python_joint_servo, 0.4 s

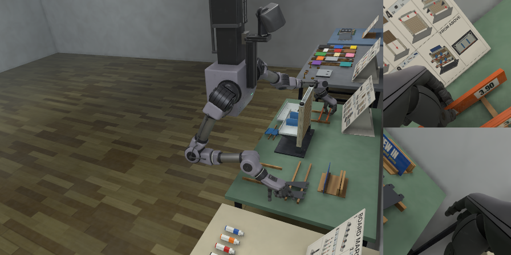R joints -31 8 132 -1 -48 -1, 351 -303 85, 26 -12 -96, 96 12 25, 64, tips 15 -7 124, 25 100 126, 5 43 74, -11 40 66, -27 37 59. L joints 19 54 42 78 -52 -49, 425 727 40, -1 0 -100, -100 0 1, 3, tips 15 -37 124, 21 -55 125, 5 -55 125, -11 -40 59, -27 -38 54. Torso joints 432. Base. Camera 589 -1370 1095, -47 74 -49, 87 49 -10
right.servo_j([-0.549, 0.138, 2.300, -0.012, -0.843, -0.019])
right.gripper.move(0.064)
right.move_thumb(0.015, -0.007, 0.124)
right.move_index(0.025, 0.100, 0.126)
right.move_middle(0.005, 0.043, 0.074)
right.move_ring(-0.011, 0.040, 0.066)
right.move_little(-0.027, 0.037, 0.059)
left.servo_j([0.338, 0.940, 0.741, 1.365, -0.912, -0.861])
left.gripper.move(0.003)
left.move_thumb(0.015, -0.037, 0.124)
left.move_index(0.021, -0.055, 0.125)
left.move_middle(0.005, -0.055, 0.125)
left.move_ring(-0.011, -0.040, 0.059)
left.move_little(-0.027, -0.038, 0.054)
torso.move(0.432)
base.move(0.000, 0.000, 0.000)

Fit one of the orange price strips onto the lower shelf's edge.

right.move_ring(-0.011, 0.041, 0.066)
left.servo_j([0.248, 0.996, 0.878, 1.389, -0.912, -0.751])
left.gripper.move(0.000)
left.move_thumb(0.018, -0.057, 0.115)
left.move_index(0.020, -0.044, 0.121)
left.move_middle(0.005, -0.044, 0.120)
left.move_ring(-0.011, -0.041, 0.057)
left.move_little(-0.027, -0.039, 0.051)
